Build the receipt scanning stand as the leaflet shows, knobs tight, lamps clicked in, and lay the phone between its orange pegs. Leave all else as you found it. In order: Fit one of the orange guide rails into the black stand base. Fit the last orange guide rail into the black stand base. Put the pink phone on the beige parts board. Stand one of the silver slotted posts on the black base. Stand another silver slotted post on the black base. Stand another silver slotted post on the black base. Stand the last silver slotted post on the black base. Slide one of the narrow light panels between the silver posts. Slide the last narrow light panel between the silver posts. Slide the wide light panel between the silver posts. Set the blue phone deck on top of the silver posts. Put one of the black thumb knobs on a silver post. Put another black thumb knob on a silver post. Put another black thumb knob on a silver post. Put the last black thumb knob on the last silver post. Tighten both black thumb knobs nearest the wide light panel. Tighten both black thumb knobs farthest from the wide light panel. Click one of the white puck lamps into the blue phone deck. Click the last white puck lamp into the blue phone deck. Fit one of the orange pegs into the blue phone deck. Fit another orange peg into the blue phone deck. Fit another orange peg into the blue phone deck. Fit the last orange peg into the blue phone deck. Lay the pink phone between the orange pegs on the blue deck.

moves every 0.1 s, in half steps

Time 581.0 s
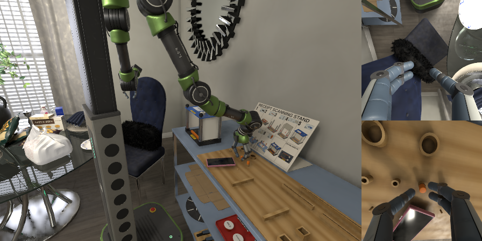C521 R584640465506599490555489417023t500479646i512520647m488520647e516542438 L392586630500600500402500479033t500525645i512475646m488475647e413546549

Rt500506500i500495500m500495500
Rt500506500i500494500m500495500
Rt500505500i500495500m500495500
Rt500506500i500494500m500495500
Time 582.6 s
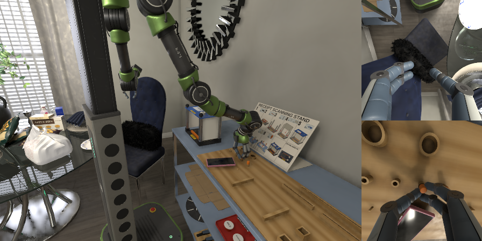C521 R584640465506599490555489417000t500491645i512514648m488502644e516542438 L392586630500600500402500479033t500525645i512475646m488475647e413546549

hold
R496466504500498500500
R489434514500494500500
R476402535501488499500
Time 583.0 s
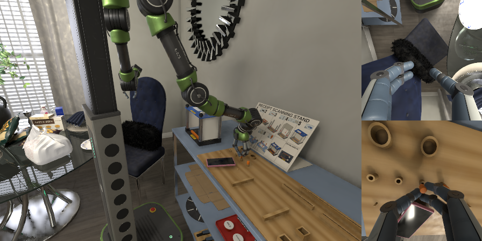C521 R583635467506599490556489418000t500491644i512514648m488502644e514543438 L392586630500600500402500479033t500525645i512475646m488475647e413546549

R464386554501482499500
R454376569500480500500
R450374577500478500500
R449374578499476501500
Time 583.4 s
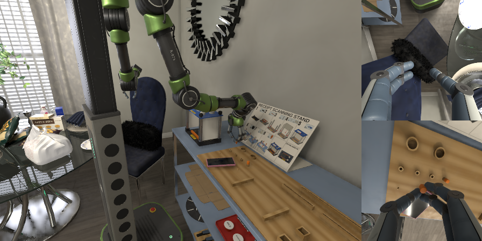C521 R577616477508599491564488424000t500491644i512514648m488502644e504546438 L392587630500600500402500479033t500525645i512476646m488475647e413546549

R447376580500476503500
R446378584500476503500t500507497
R443382590501476501500
R439392597504478498500
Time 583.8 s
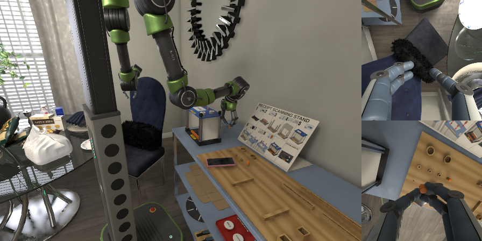C521 R569598490509599492573488433000t500491644i512514648m488502644e501547441 L392587630500600500402500479033t500525645i512475646m488475647e414546549

R437402602507480496500
R433414610508482494500
R429426614508482494500
R425440621506480497500
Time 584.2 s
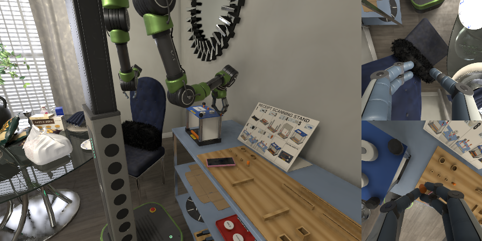C521 R558585508513599497579488440000t500491644i512514648m488502644e499546446 L392587630500600500402500479033t500525645i512475646m488475647e414546549

R422452624503478500500
R419464627500476503500
R418474629496472504500
R415484629495470506500
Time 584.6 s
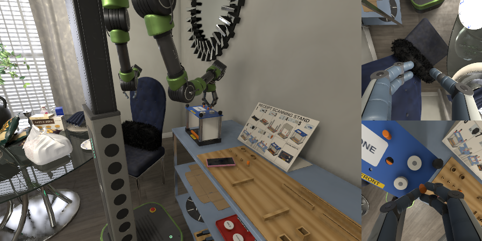C521 R546579528512599497587488451000t500491644i512514648m488502644e500544455 L392587630500600500402500479033t500525645i512475646m488475647e414546549

R414492627493470504500
R412496629496472504500
R414498627497474503500
R415498629499474501500
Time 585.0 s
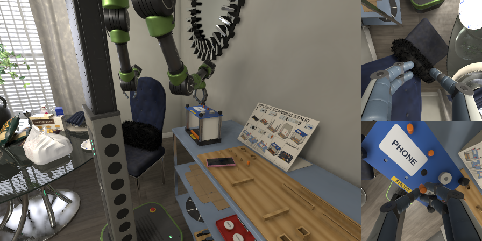C521 R533579548511599496593488465000t500491644i512514648m488502644e501538469 L392587631500600500402500479033t500525645i512475646m488475647e414546549

R419502624500476500500
R430518607501478501500
R443536584503482500500t500507498i500485494
R465548552503486500500
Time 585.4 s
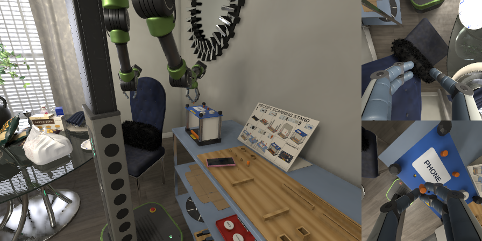C521 R524581563511599496596488475000t500491645i512514647m488502644e500531482 L392587631500600500402500479033t500525645i512475646m488475647e414546549

R481550526503490500500
R492540509
R496530499
R497520497
